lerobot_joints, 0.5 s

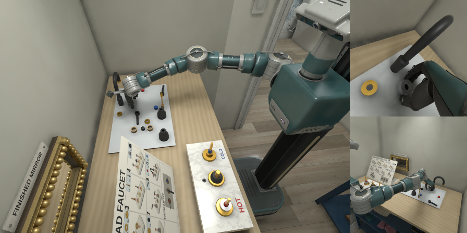R joints 91 23 -108 41 66 -81 97, 737 -307 24, 0 0 -100, 29 -96 0, 37, tips 16 21 124, 23 72 126, 6 73 126, -10 40 66, -22 39 59. Torso joints 583. Base. Camera 566 456 717, -7 -67 -74, -99 12 -2
{"j1.pos": 90.6, "j2.pos": 23.0, "j3.pos": -108.5, "j4.pos": 41.2, "j5.pos": 66.2, "j6.pos": -80.6, "j7.pos": 97.1, "grip.pos": 38, "thumb_x.pos": 15.5, "thumb_y.pos": 20.9, "thumb_z.pos": 124.3, "index_x.pos": 23.5, "index_y.pos": 72.2, "index_z.pos": 125.6, "middle_x.pos": 5.8, "middle_y.pos": 73.3, "middle_z.pos": 125.7, "ring_x.pos": -9.9, "ring_y.pos": 40.4, "ring_z.pos": 66.3, "little_x.pos": -21.7, "little_y.pos": 39.4, "little_z.pos": 59.3, "t1.pos": 582.7, "forward.pos": 0.0, "left.pos": 0.0, "turn_left.pos": 0.0}

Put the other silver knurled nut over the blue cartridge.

{"j1.pos": 90.6, "j2.pos": 23.0, "j3.pos": -108.5, "j4.pos": 41.2, "j5.pos": 66.2, "j6.pos": -80.6, "j7.pos": 97.1, "grip.pos": 18, "thumb_x.pos": 15.0, "thumb_y.pos": 23.5, "thumb_z.pos": 124.1, "index_x.pos": 23.7, "index_y.pos": 67.9, "index_z.pos": 125.3, "middle_x.pos": 5.8, "middle_y.pos": 64.9, "middle_z.pos": 125.6, "ring_x.pos": -9.9, "ring_y.pos": 40.4, "ring_z.pos": 66.4, "little_x.pos": -21.6, "little_y.pos": 39.4, "little_z.pos": 59.4, "t1.pos": 582.7, "forward.pos": 0.0, "left.pos": 0.0, "turn_left.pos": 0.0}
